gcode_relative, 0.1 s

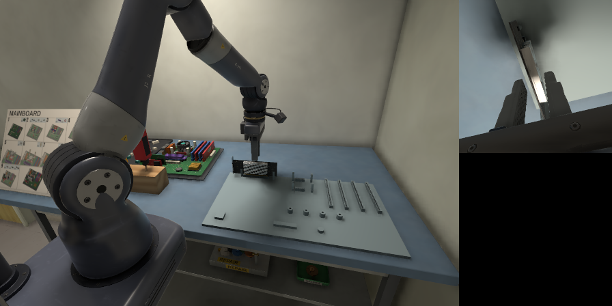R 475 -216 102, 0 0 -100, -100 1 0, 25. Base. Camera -183 -334 424, 86 28 -42, 27 -96 -7

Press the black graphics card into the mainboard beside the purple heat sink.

G91 G1 X1.1 Y0.1 Z-7.6 A0.0 B0.0 C-0.2 S24.7
